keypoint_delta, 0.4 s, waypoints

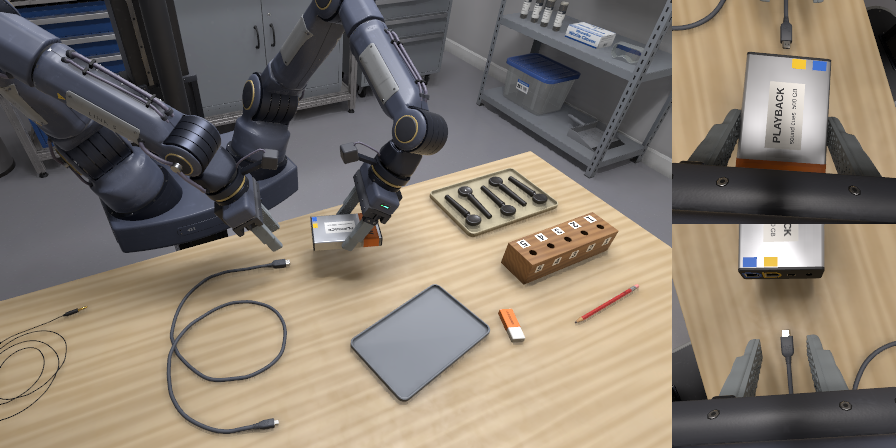R -105 544 581, 46 88 9, 20 0 -98, 40. L 29 542 599, -49 87 -6, -12 0 99, 74. Camera 626, 1 66 75, 100 -2 0

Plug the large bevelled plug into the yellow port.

R500500500 L497495502495499480505499501
